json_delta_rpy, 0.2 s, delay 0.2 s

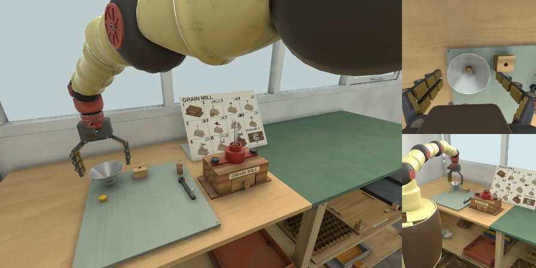R 876 24 69, -2 -1 -100, -36 -93 1, 132. Base. Camera 231 163 428, 68 -63 -38, -69 -73 -2

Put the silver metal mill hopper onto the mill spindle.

{"arm": {"position": {"x": -0.9, "y": -0.6, "z": 0.6}, "rotation": {"roll": -0.1, "pitch": 0.3, "yaw": 0.0}, "grip": 0.70}}
